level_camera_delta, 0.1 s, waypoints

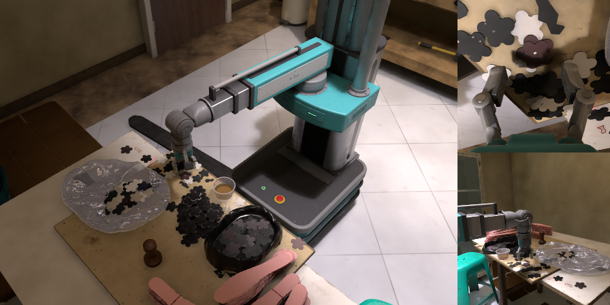R -153 987 943, 0 100 0, -94 0 -33, 49. Camera 1026, 0 70 72, 100 0 0

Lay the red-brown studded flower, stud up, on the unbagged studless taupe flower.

R500504500499500499500
